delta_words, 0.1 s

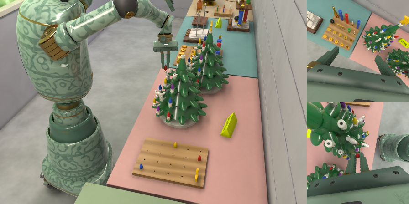R 55 670 1218, 2 95 -31, -99 -1 -10, 12. L 100 497 1592, 50 87 -1, 0 -1 -100, 110. Base. Camera 901, 0 59 81, 100 1 0

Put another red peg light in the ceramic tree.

R right 40 up 10 away 11 cw 4 close 5 L right 0 B500500500
